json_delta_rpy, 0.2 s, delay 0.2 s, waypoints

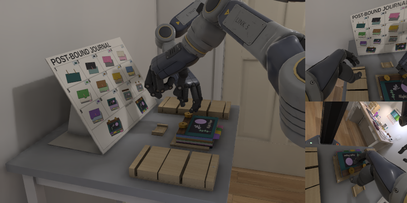R 450 -45 80, 0 0 -100, -73 68 0, 42, tips 15 18 124, 24 75 125, 7 75 126, -10 40 66, -22 39 59. L 462 157 192, 9 -33 -94, -96 -30 1, 26, tips 15 -26 124, 24 -67 125, 6 -68 125, -10 -40 66, -21 -39 59. Base. Camera 281 813 414, 30 -89 -34, -95 -31 -3

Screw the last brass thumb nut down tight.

{"right": {"position": {"x": -0.1, "y": 0.7, "z": -1.0}, "rotation": {"roll": -0.5, "pitch": 0.1, "yaw": 26.1}, "thumb": {"thumb_x": 0.1, "thumb_y": 0.7, "thumb_z": -0.1}, "index": {"index_x": 0.0, "index_y": -0.5, "index_z": 0.0}, "middle": {"middle_x": 0.0, "middle_y": -0.1, "middle_z": 0.0}, "ring": {"ring_x": -0.1, "ring_y": 0.1, "ring_z": -0.4}, "little": {"little_x": 1.0, "little_y": -0.3, "little_z": -1.4}}, "left": {"position": {"x": -0.3, "y": 0.8, "z": -0.1}, "rotation": {"roll": -0.4, "pitch": -0.1, "yaw": -0.1}, "grip": 0.27, "thumb": {"thumb_x": 0.1, "thumb_y": -0.4, "thumb_z": 0.1}, "index": {"index_x": 0.0, "index_y": -0.4, "index_z": 0.0}, "middle": {"middle_x": -0.6, "middle_y": 0.0, "middle_z": 0.0}, "ring": {"ring_x": 0.0, "ring_y": 0.1, "ring_z": -1.2}, "little": {"little_x": 0.5, "little_y": 0.1, "little_z": -0.7}}, "base": {"forward": -0.2, "left": 0.0, "turn_left": 0.0}}
